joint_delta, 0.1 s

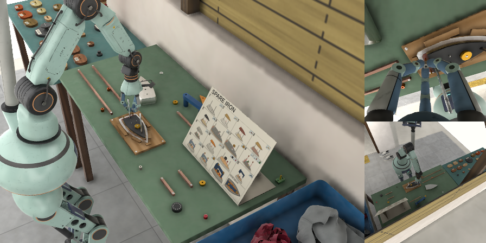R joints -9 26 121 -7 29 158, 373 56 66, -6 -5 -100, -78 -62 8, 8, tips 0 -11 146, 11 6 146, -10 6 146. Torso joints 276. Base. Camera -221 -1389 1246, 39 67 -63, 86 -51 0

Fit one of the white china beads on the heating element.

R500503500499497501492t500505497i492495496m506497497 B500500500
